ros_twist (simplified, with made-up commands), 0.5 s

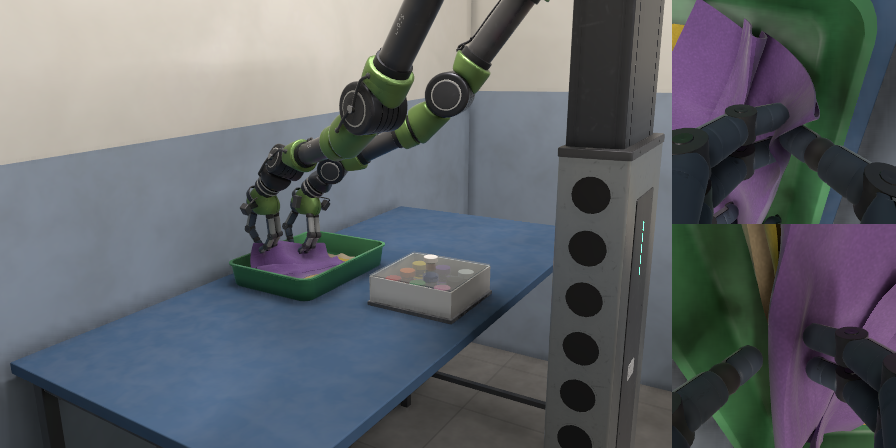R 663 -38 60, 10 23 -97, -99 6 -9, 25, tips 0 -22 146, 12 20 147, -12 21 147. L 675 83 88, 9 0 -100, 99 5 9, 0, tips 0 6 143, 12 -6 145, -12 -6 145. Base. Camera -417 1225 555, 58 -77 -26, -80 -59 -3

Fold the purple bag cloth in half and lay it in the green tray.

right_twist: {linear: {x: 0.000, y: 0.000, z: 0.000}, angular: {x: 0.00, y: 0.00, z: 0.00}}
right_gripper: {position: 0.006}
right_thumb: {thumb_x: 0.000, thumb_y: 0.015, thumb_z: 0.000}
right_index: {index_x: 0.000, index_y: -0.016, index_z: 0.000}
right_middle: {middle_x: 0.000, middle_y: -0.016, middle_z: 0.000}
left_twist: {linear: {x: 0.000, y: 0.000, z: 0.000}, angular: {x: 0.00, y: 0.00, z: 0.00}}
left_gripper: {position: 0.000}
left_thumb: {thumb_x: 0.000, thumb_y: 0.000, thumb_z: 0.000}
left_index: {index_x: 0.000, index_y: 0.000, index_z: 0.000}
left_middle: {middle_x: 0.000, middle_y: 0.000, middle_z: 0.000}
cmd_vel: {linear: {x: 0.000, y: 0.000}, angular: {z: 0.000}}
